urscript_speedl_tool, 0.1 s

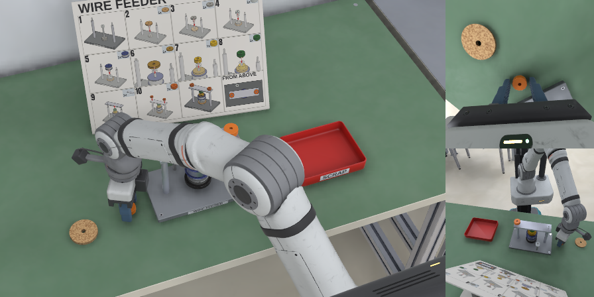R -172 1231 883, 0 100 0, 11 0 99, 40. Camera 2099, 1 76 65, 100 -2 0

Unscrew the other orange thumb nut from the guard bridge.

speedl(in_tool([0.001, 0.001, -0.166, 0.01, 0.00, 1.75]), a=5)
rq_move(153)
